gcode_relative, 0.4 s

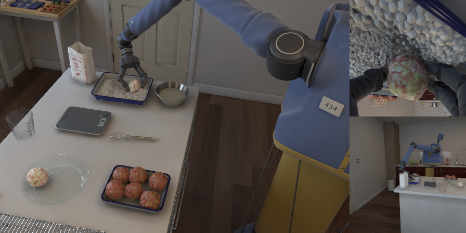R -16 -967 941, 43 60 -67, -82 57 -1, 52, tips 0 -39 176, 15 34 178, -15 36 178. Base. Camera 1088 -60 1890, -67 -40 -62, -55 83 6

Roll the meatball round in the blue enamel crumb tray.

G91 G1 X0.5 Y0.1 Z1.4 A0.0 B0.0 C0.0 S59.3
M100 (thumb) 0.0 -12.7 1.8
M100 (index) 0.0 13.0 1.4
M100 (middle) 0.0 13.3 0.8
